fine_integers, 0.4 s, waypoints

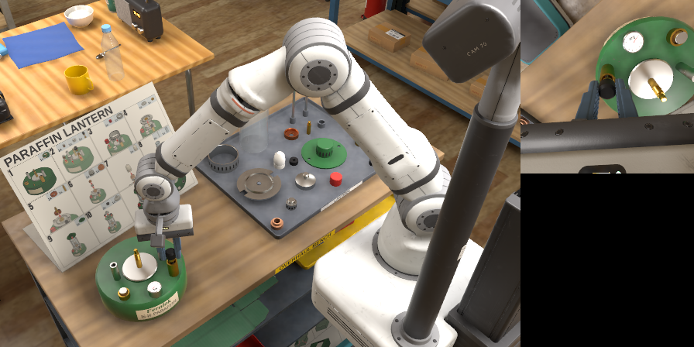R 367 414 142, -1 -1 -100, 51 86 -1, 21. Base. Camera -321 721 1074, 56 -45 -69, -63 -78 0
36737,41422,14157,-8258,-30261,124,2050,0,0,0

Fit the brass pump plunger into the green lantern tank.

36739,41414,13108,-8258,-30255,135,0,10,1,0
